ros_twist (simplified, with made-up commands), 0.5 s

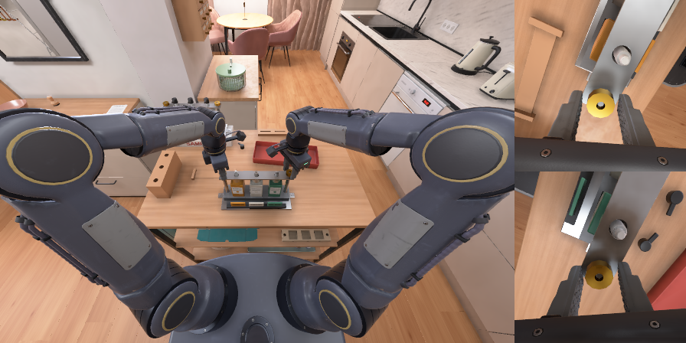R 432 -121 177, 0 0 -100, 88 48 0, 36. L 430 129 176, 0 0 -100, -94 -33 0, 36. Base. Head 0 53. Camera 47 0 684, 61 0 -80, 0 -100 0

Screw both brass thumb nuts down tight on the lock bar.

right_twist: {linear: {x: -0.002, y: -0.002, z: -0.001}, angular: {x: 0.00, y: 0.01, z: -0.08}}
right_gripper: {position: 0.000}
left_twist: {linear: {x: 0.000, y: -0.001, z: 0.001}, angular: {x: 0.00, y: 0.00, z: -0.10}}
left_gripper: {position: 0.000}
cmd_vel: {linear: {x: 0.000, y: 0.000}, angular: {z: 0.000}}
head: {pan: 0.00, tilt: 0.00}
